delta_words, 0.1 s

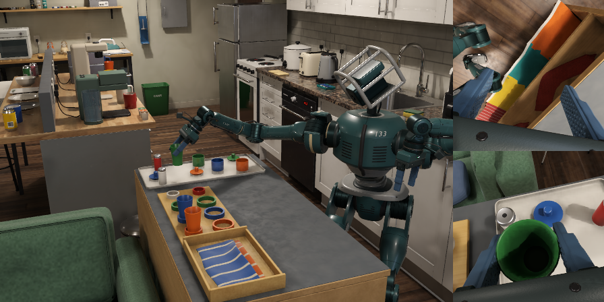R -242 678 1996, -67 70 -23, -33 -1 94, 57. L 582 647 1504, -12 99 0, -75 -9 -65, 80. Base. Camera 811, -1 32 95, 100 2 0

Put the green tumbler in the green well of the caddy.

R right 10 up 1 near 32 ccw 1 close 6 L right 0 B500500500
